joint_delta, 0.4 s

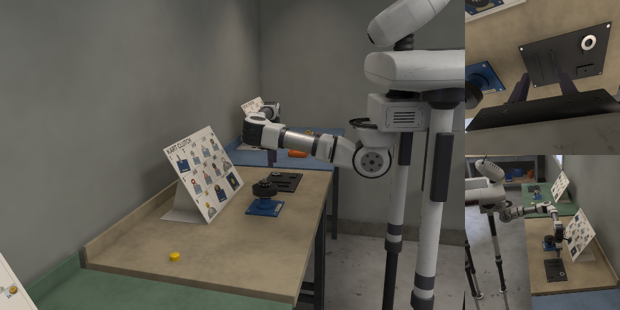R joints 8 100 88 92 80 91 91, 554 -446 112, -1 0 -100, -19 -98 0, 53. Torso joints 639. Base. Camera 468 1145 584, 15 -95 -26, -99 -15 -4

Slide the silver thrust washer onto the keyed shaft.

R664464543297534477538500 B500500500
